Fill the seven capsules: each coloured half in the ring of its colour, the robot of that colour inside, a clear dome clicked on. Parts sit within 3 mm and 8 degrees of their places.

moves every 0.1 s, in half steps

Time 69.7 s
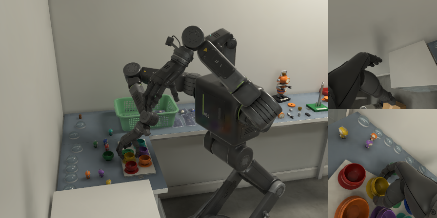C526 R456734601500600500401500487053t515511624i524579626m506579625r490542556l478542551e459653673 L497615496500600500584500554096t515512623i521394624m504394625r487393622l472396602e575616485

R502486501t500495500i500507500m500506500r500500501l500499501
R499468502t500493500i500509500m500509500r500499504
R496444502t500496500m500507500l501498505
R486432504r500499507l501499503
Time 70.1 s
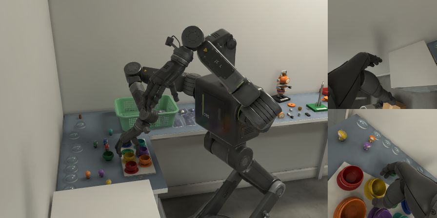C526 R456729602500600500401500487067t515505625i524588626m506588626r490541559l478541552e459652676 L497615496500600500584500554096t515512623i521394624m504394625r487393622l472396602e574616485

R461444509l501498506
R433466518r500500504
R414486522r500500502l500499504
R411496522r500500502
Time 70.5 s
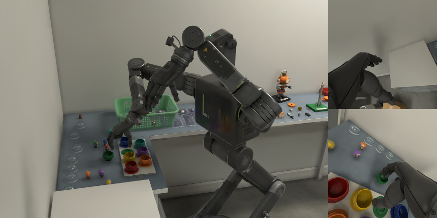C526 R444721604500600500401500487068t515505624i524589626m506588626r490540565l479539558e463649683 L497615496500600500584500554096t515512623i521394624m504394625r487393622l472396602e574616485

R415512521
R428526518
R456540513e497506495
R481544505e493508489
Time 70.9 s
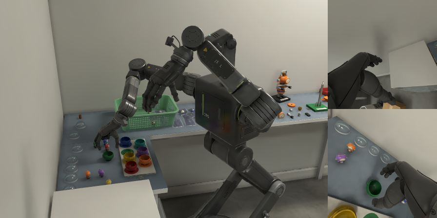C526 R430726608501600500401501487068t515505624i524589626m506588626r490540566l478539559e464650685 L497615496500600500584500554096t515512623i521394624m504394625r487393622l472396602e574616485

R499530502
hold
hold
hold
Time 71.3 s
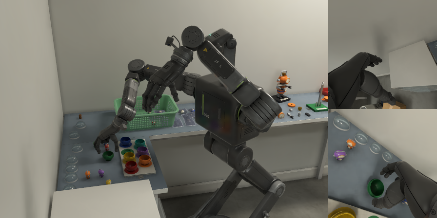C526 R429730608500600500401500487068t515505624i524589626m506588626r490540566l478539559e463651684 L497615496500600500584500554096t515512623i521394624m504394625r487393622l472396602e574616485

hold
R503514500t500504500i500496500m500495500
R503530500499502502500
R503532500t500504500m500495500
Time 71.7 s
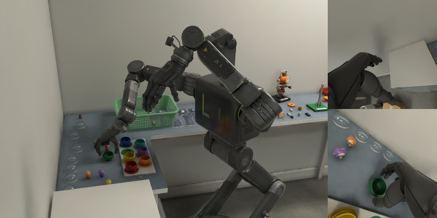C526 R429734608500600499401500488061t515508625i524585626m506584626r490540566l478539559e463652684 L497615496500600500584500554096t515512623i521394624m504394625r487393622l472396602e574616485

R503522500t500504500i500496500m500495500
Rt500504500i500496500m500495500
R502502501t500504500i500496500m500495500
Rt500504500i500495500m500495500
